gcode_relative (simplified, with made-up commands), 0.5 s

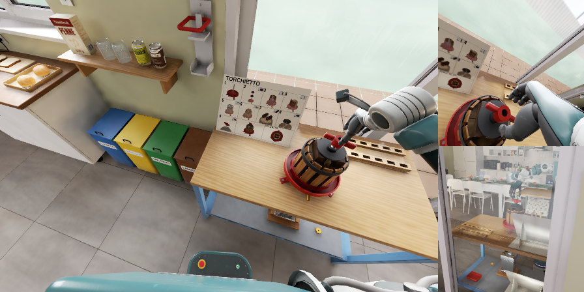R 500 -394 314, 2 1 -100, 82 -57 2, 58, tips 15 10 124, 21 83 125, 4 83 125, -12 83 122, -28 85 109. Base. Camera 125 -1 742, 58 4 -81, 6 -100 0

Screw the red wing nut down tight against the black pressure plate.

G91 G1 X0.7 Y1.4 Z0.5 A0.0 B0.0 C0.0 S57.5
